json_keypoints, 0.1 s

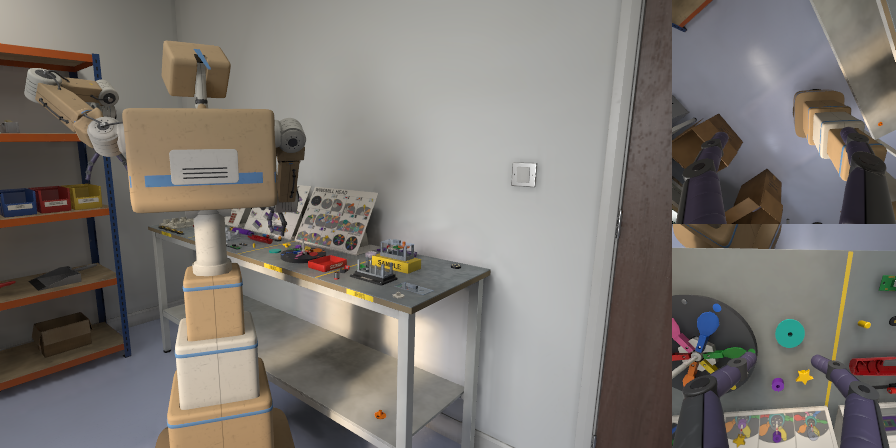R 470 -282 100, 8 -1 -100, 89 46 6, 63, tips 0 -40 146, 0 40 146. L 336 352 379, 0 0 -100, 0 -100 0, 126, tips 0 75 146, 0 -74 147. Base. Camera -1455 -25 501, 95 -26 -19, -27 -96 -1
{"right": {"points": [461.3, -280.8, 219.6, 433.6, -300.6, 97.4, 507.1, -262.7, 102.6], "thumb": [0.0, -40.0, 146.1], "index": [0.0, 39.5, 146.4]}, "left": {"points": [336.1, 351.8, 499.1, 335.9, 278.9, 379.0, 336.0, 425.0, 379.1], "thumb": [0.0, 74.6, 146.0], "index": [0.0, -74.0, 146.6]}, "base": [0.0, 0.0, 0.000]}

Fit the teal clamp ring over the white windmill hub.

{"right": {"points": [483.2, -272.3, 195.2, 447.5, -289.3, 74.5, 524.0, -255.7, 76.1], "thumb": [0.0, -40.4, 145.9], "index": [0.0, 39.9, 146.4]}, "left": {"points": [336.1, 351.6, 499.1, 335.8, 278.8, 379.0, 335.8, 424.9, 379.3]}, "base": [0.0, -0.1, 0.000]}
